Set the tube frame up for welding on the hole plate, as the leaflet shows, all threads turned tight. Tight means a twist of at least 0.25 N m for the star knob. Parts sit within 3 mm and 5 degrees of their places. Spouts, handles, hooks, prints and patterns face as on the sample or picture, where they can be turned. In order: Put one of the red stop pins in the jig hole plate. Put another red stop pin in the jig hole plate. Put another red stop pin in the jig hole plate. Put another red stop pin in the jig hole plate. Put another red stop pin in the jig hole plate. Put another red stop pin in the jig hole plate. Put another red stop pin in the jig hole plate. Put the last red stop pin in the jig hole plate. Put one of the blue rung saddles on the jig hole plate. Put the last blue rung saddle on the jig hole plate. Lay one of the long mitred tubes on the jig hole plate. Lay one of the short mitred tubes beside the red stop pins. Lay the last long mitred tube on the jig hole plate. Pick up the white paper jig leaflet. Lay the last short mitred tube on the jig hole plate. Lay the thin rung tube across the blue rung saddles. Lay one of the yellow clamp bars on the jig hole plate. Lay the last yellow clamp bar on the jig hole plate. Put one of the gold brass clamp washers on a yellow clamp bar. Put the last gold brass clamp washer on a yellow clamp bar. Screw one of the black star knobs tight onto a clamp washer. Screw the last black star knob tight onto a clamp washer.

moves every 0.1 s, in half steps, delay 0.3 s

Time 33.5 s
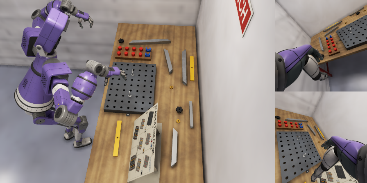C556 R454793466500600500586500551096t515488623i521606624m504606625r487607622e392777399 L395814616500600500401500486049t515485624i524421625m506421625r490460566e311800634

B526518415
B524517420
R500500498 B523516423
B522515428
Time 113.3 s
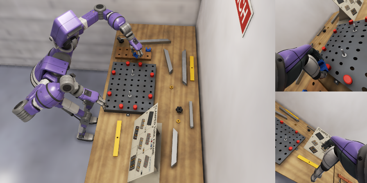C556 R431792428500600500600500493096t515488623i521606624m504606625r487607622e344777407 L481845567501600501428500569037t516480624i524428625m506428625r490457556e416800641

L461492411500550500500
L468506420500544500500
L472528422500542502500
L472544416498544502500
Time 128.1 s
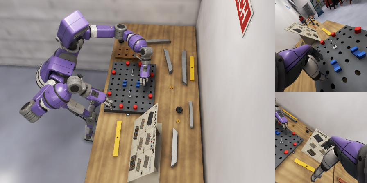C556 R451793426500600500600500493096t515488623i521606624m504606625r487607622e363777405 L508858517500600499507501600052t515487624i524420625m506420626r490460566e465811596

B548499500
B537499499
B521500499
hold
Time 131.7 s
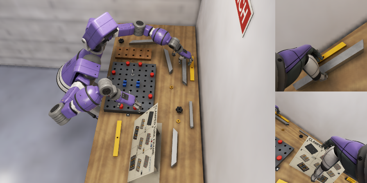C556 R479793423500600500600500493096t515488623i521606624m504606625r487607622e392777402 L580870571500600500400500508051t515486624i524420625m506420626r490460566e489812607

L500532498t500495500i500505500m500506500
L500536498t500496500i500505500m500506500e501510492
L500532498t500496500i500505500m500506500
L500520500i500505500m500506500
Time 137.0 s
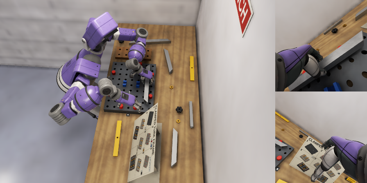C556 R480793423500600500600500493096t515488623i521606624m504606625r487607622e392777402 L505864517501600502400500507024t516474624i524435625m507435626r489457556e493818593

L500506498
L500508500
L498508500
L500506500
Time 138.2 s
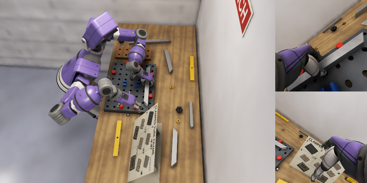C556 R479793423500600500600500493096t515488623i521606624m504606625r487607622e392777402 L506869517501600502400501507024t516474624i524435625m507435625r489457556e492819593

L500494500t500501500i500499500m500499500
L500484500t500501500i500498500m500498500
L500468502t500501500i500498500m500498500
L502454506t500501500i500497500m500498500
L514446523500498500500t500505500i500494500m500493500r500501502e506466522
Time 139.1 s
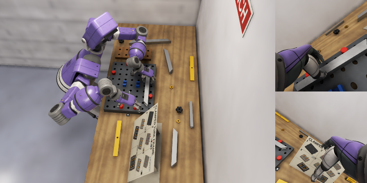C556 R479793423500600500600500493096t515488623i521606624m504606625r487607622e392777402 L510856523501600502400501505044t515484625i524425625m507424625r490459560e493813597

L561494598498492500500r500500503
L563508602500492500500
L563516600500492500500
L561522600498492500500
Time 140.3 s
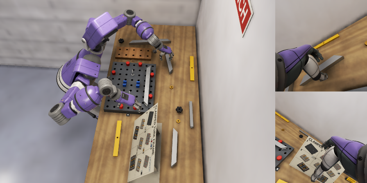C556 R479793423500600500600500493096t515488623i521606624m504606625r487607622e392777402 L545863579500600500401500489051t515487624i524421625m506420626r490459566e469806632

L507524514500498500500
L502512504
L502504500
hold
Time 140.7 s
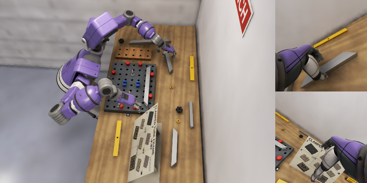C556 R479793423500600500600500493096t515488623i521606624m504606625r487607622e392777402 L549871586499600500401499487051t515487624i524421625m506420626r490459566e468808633

hold
L498508498500500498500t500497500i499503500m500503500
L498518498t500495500i499505500m500505500
L498530500t500495500m500505500
L500534500t500495500i500505500m500505500
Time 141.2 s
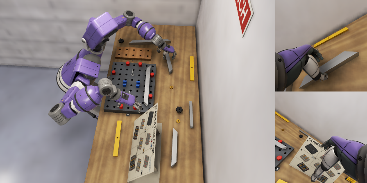C556 R479793423500600500600500493096t515488623i521606624m504606625r487607622e392777402 L549871586500600500401500487051t515487624i524421625m506420626r490459566e469809632

L500530500t500496500i500504500m500505500
L500520500t500496500i500504500m500505500
L500508500t500496500i500504500m500505500
Lt500496500i500504500m500505500
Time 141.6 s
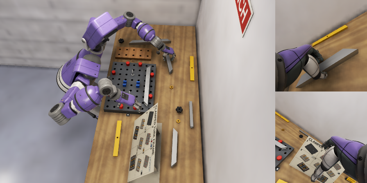C556 R479793423500600500600500493096t515488623i521606624m504606625r487607622e392777402 L549877586500600500401500487039t515481624i523427625m506426625r490459566e469811632

Lt500495500i500504500m500505500
Lt500495500i500504500m500501500
Lt499500500i500505500
Lt500490498i500504499m500506498r500500499
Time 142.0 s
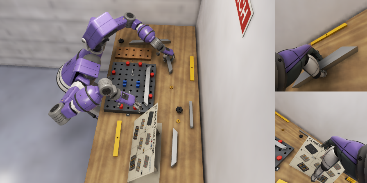C556 R479793423500600500600500493096t515488623i521606624m504606625r487607622e392777402 L549879586500600500401500487029t516476625i523432625m506432626r490459566e469812631

Lt501479494i499508498m500512496r500500497
Lt503471490i498512496m500515494
L500494500r500500497
L498484500498502500500t503471490i498514496m499515494r500500497e498486506
L494464498498506498500
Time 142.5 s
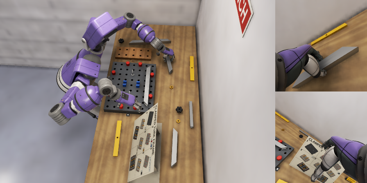C556 R479793423500600500600500493096t515488623i521606624m504606625r487607622e392777402 L549879586500600500401500487024t515474624i523434625m506434625r490459564e469812631

L485446493500512498500r500500497
L469428488500524500500
L453420481500536500500r500499497
L434412477500548500500
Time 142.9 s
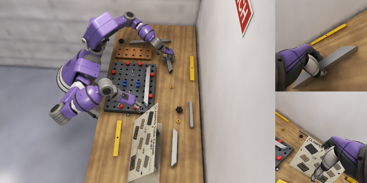C556 R480793423500600500600500493096t515488623i521606624m504606625r487607622e392777402 L548875586501600499401501489024t516473624i523434625m506434626r490459561e467809634

L424414473500556500500
L426428475500554500500r500499498
L430442475500552502500
L430468473500552502500
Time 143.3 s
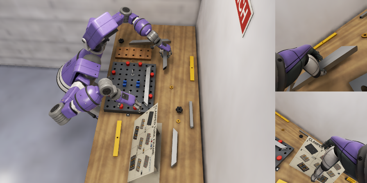C556 R480793423500600500600500493096t515488623i521606624m504606625r487607622e392777402 L537859582501600500401501516024t516474625i523434626m506434626r490458558e458801641

L424482473498556502500
L418494472498558502500
L416496470500562500500
L413500468500564500500
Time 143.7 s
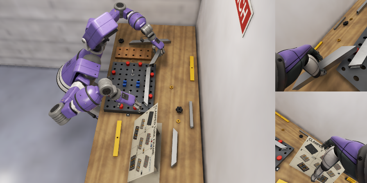C556 R480793423500600500600500493096t515488623i521606624m504606625r487607622e392777402 L522850577501600500415501552024t516474625i523434626m506435626r490458556e449797645

L411500468500564502500
L411502468498564502500
L411506468498564502500
L416512470500562502500
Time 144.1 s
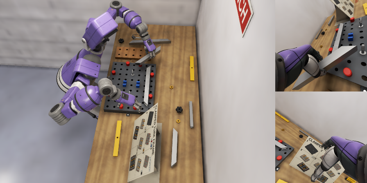C556 R480793423500600500600500493096t515488623i521606624m504606625r487607622e392777402 L505850571501600500444500583024t516474625i523434626m506435626r490458556e443796647

L422518474500558502500
L436526477500548502500
L451530482500536502500t501471489i499514495r499499500e518504495
L471528490500520502500
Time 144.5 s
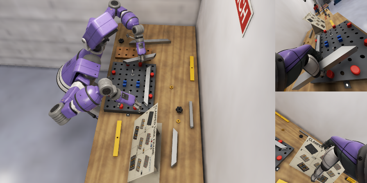C556 R479793423500600500600500493096t515488623i521606624m504606625r487607622e392777402 L488852565500600500485500599024t516474625i523434626m506435626r490458556e442797647

L488520497500508500500
L496512500
hold
hold
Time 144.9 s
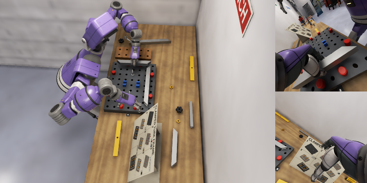C556 R479793423500600500600500493096t515488623i521606624m504606625r487607622e392777402 L479858562500600500507500600024t515474624i524434625m506434626r489457556e444798647

hold
L500498498
L500500498500500498500
L500502498
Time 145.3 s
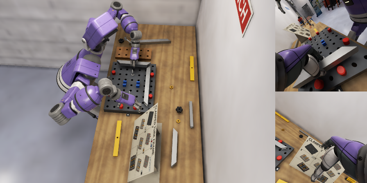C556 R480793423500600500600500493096t515488623i521606624m504606625r487607622e392777402 L479860562500600500508500600024t515473624i524434625m506434626r489457556e444798647

L500506500
L500508500
L498508500
L498508500
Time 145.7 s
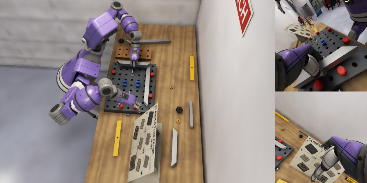C556 R479793423500600500600500493096t515488623i521606624m504606625r487607622e392777402 L479860561501600500508500600024t515473624i524434625m506434626r489457556e445798646

L500508500
L500508500
L500508500
L500510498
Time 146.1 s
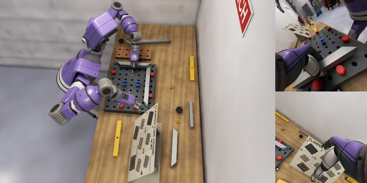C556 R479793423500600500600500493096t515488623i521606624m504606625r487607622e392777402 L478863562501600500507500600024t515473624i524434625m506434626r489457556e445799646

L500510498
L500508500
L500508500
L500508500
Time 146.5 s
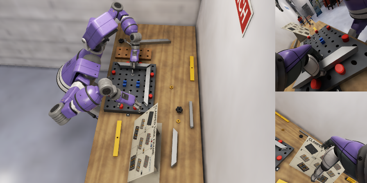C556 R479793423500600500600500493096t515488623i521606624m504606625r487607622e392777402 L479866561500600500507500600024t515473624i524434625m506434626r489457556e445800646

L500508500
L500508500
L500506500
L500502504
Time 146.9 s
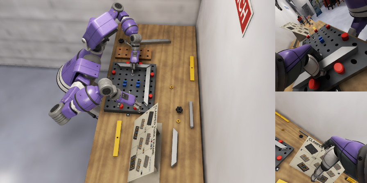C556 R479793423500600500600500493096t515488623i521606624m504606625r487607622e392777402 L479868562501600500507500600024t515473624i524434625m506434626r489457556e446801646

Lt503471490
L500502504
hold
hold
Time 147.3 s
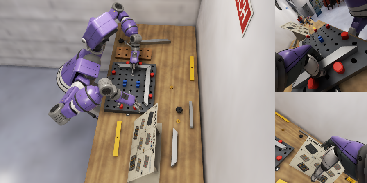C556 R479793423500600500600500493096t515488623i521606624m504606625r487607622e392777402 L479869562501600499508501600024t515473624i524434625m506434626r489457556e446801646

Lt503473491m500514495
L500504502t501487497i499506499m500507498
L500500502t499500500i500499500m499500500
L500494502t500501500m499499500
L500486500t500501500i500499500m500499500
L500472500t500502500i500499500m500499500
L502458504t500503500i500497500m500497500
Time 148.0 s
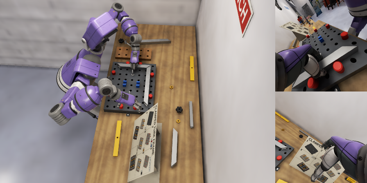C556 R479793423500600500600500493096t515488623i521606624m504606625r487607622e392777402 L479868562501600500508500600028t515475625i524432625m506433626r489457556e445800646

L507448520500498500500t500508500i500491500m500491499r500502504
L515444537t500506500r500501505
L524452558500498500500t500503500i500496500m501496499r500501505
L532466576500496500500r501501505
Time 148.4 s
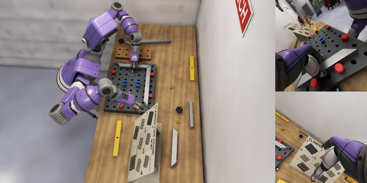C556 R479793423500600500600500493096t515488623i521606624m504606625r487607622e392777402 L479862563501600500507500600032t515477625i524430625m506430626r489457556e443798647

L537484592r501501504
L541498599500496500500r500501504
L544510605500494502500
L542516603502494502500
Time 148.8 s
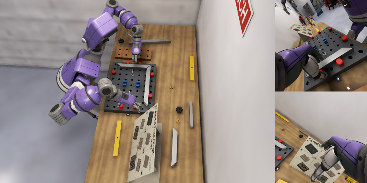C556 R479793423500600500600500493096t515488623i521606624m504606625r487607622e392777402 L484853575501600499505501600043t515482625i524424626m507424625r490459563e434794649

L544518605502494500500
L544518603502496500500
L541520601502496500500
L542520603502494500500
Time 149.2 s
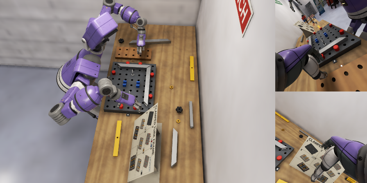C556 R479793423500600500600500493096t515488623i521606624m504606625r487607622e392777402 L493855597500600499501501600042t515482625i524424626m507424625r490459566e431793650

L542520603502494500500
L541522601502496500500
L541530595502496500500
L538534585502496500500
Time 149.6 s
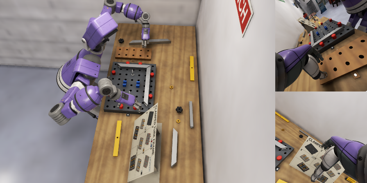C556 R479793423500600500600500493096t515488623i521606624m504606625r487607622e392777402 L502859621500600499497501600042t515482625i524424626m507424625r490459566e435794649

L529538568502496500500e547516487
L519536547
L512530529502498500500
L505524514
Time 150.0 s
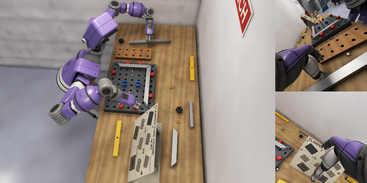C556 R479793423500600500600500493096t515488623i521606624m504606625r487607622e392777402 L509865637500600499495501600042t515482625i524424626m507424625r490459566e445799646

L502512504
hold
hold
L500508500502500500500
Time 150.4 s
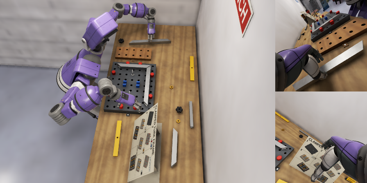C556 R479793423500600500600500493096t515488623i521606624m504606625r487607622e392777402 L511871642500600499494501600042t515482625i524424626m507424625r490459566e449801645

L500518500
L502528500
L502532500
L500530500
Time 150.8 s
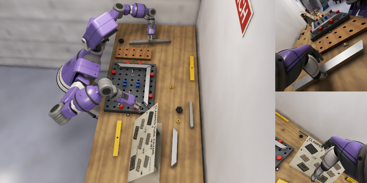C556 R479793423500600500600500493096t515488623i521606624m504606625r487607622e392777402 L511872642500600500494500600042t515482625i524424626m507424625r490459566e449801645

L500520500
L500510500
hold
hold
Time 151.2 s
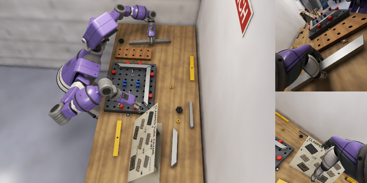C556 R479793423500600500600500493096t515488623i521606624m504606625r487607622e392777402 L512878642500600500494500600042t515482625i524424626m507424625r490459566e451803644

L500500500t500497500i500503500m500502500
Lt500494500i500506500m500505500
hold
Lt500495500i500506500m500505500
Lt500495500i500506500m500505500
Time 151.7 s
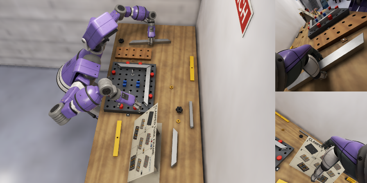C556 R479793423500600500600500493096t515488623i521606624m504606625r487607622e392777402 L512879642500600500494500600035t515478625i524428626m507427625r490459566e451804644

Lt500495500i500506500m500505500
Lt500500499i500501499m500505500
Lt500493498i499504499m500502499
Lt501480494i498510497m499507497r500500498
